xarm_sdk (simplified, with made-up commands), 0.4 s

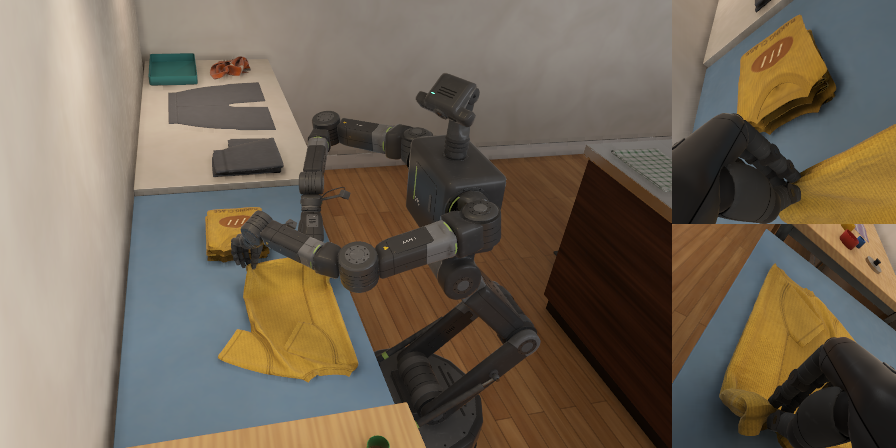R 374 -74 102, 0 0 -100, 18 98 0, 1, tips 14 36 125, 21 50 126, 4 52 126, -13 48 122, -28 49 110. L 563 -75 101, 0 0 -100, -19 98 0, 0, tips 15 -39 125, 22 -52 126, 5 -50 125, -12 -47 121, -28 -49 109. Base. Camera 720 1297 1153, -24 -80 -55, -97 24 6
right.set_servo_cartesian([374.1, -73.6, 102.2, -179.9, 0.1, 169.8])
right.set_gripper_position(7)
right.move_thumb(14.1, 35.6, 125.1)
right.move_index(21.3, 50.5, 125.7)
right.move_middle(3.6, 52.4, 126.2)
right.move_ring(-12.6, 47.8, 121.9)
right.move_little(-27.6, 49.2, 109.5)
left.set_servo_cartesian([563.2, -74.7, 100.9, -179.9, -0.2, -169.0])
left.set_gripper_position(0)
left.move_thumb(15.3, -38.9, 124.8)
left.move_index(21.8, -52.3, 126.3)
left.move_middle(4.6, -49.9, 125.0)
left.move_ring(-12.4, -47.0, 121.2)
left.move_little(-27.7, -49.0, 109.5)
base.move(0.0, 0.0, 0.0)

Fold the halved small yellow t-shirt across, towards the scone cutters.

right.set_servo_cartesian([373.3, -51.8, 122.1, -179.9, 0.1, 169.8])
right.set_gripper_position(0)
right.move_thumb(20.1, 78.7, 102.1)
right.move_index(18.3, 26.6, 113.7)
right.move_middle(4.9, 38.5, 118.9)
right.move_ring(-12.4, 47.2, 121.6)
right.move_little(-27.1, 49.5, 109.4)
left.set_servo_cartesian([563.4, -52.7, 120.6, -180.0, -0.2, -170.0])
left.move_thumb(20.3, -78.9, 102.5)
left.move_index(18.5, -26.8, 113.7)
left.move_middle(5.0, -40.8, 120.1)
left.move_ring(-12.4, -47.3, 121.6)
left.move_little(-27.5, -49.4, 109.4)
